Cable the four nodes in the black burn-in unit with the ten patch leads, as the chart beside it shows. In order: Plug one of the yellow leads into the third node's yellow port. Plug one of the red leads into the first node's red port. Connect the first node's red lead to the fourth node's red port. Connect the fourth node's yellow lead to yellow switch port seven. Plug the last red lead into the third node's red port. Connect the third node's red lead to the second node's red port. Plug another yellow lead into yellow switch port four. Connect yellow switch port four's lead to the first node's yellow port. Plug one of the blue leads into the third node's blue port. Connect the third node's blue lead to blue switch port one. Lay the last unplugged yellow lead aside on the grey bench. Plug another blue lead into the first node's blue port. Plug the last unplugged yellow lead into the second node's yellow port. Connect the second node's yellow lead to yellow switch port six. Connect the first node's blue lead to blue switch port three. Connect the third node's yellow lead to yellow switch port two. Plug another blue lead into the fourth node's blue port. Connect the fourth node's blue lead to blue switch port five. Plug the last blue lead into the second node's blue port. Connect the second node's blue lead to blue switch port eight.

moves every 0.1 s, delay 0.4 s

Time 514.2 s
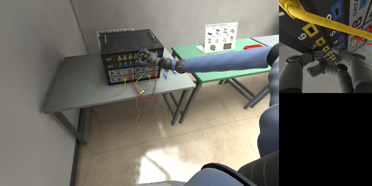C546 R495624461422515560472578444000t500480668i515530678m485475619e643560354 E486546

Rt500505498
Rt500512498
Rt500510499
R500497496t500507499
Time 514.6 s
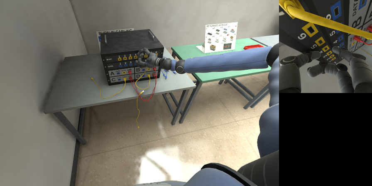C546 R495624460422515560472578444007t500473664i515530678m485475619e643560354 E486546

R503495487
R507492476
R511489464
R515486455e529494473
